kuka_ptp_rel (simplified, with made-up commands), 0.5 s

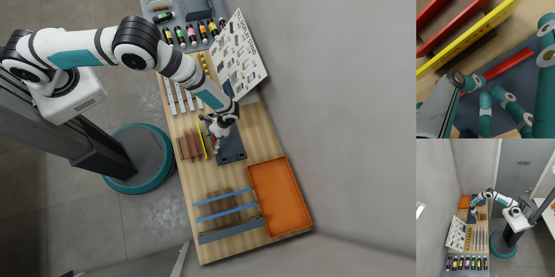R joints 41 67 77 -6 46 -18, 474 -388 72, -18 6 -98, 93 -32 -19, 13, tips 0 -14 145, 98 -32 140, 9 12 147, -9 12 147, -98 -32 140. Torso joints 878. Base. Camera 234 -619 1026, 20 24 -95, 82 -58 3

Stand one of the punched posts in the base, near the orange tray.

PTP_REL {A1 -4.47, A2 -17.57, A3 20.56, A4 1.54, A5 -5.71, A6 -3.19}
GRIP(36.8)
SET_thumb({thumb_x 0.0, thumb_y -9.0, thumb_z 0.8})
SET_index({index_x 7.8, index_y -2.4, index_z -6.4})
SET_middle({middle_x 5.1, middle_y 6.6, middle_z -0.1})
SET_ring({ring_x -4.9, ring_y 6.1, ring_z -0.2})
SET_little({little_x -7.9, little_y -2.4, little_z -6.5})
